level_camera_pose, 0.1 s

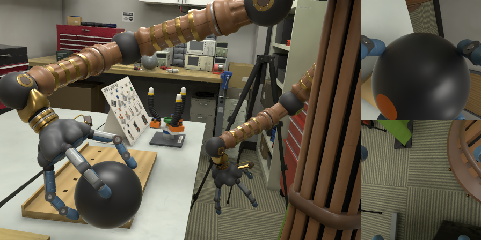R 289 691 1278, 43 85 30, -66 52 -54, 195, tips 0 -110 179, 109 0 179, 0 109 179, -109 0 179. L -151 362 658, 69 71 -15, 69 -58 44, 142, tips 0 83 179, 82 1 179, 0 -79 179, -80 1 179. Base. Camera 1311, 2 28 96, 100 -7 0
R572673570543585530434552446195t500500500i500500500m500500500r500500500 L462590414569571485569442544142t500500500i500500500m500500500r500500500 B500500500

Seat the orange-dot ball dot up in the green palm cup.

L465585431565576490573443537127t500493500i480499500m500517500r518498499
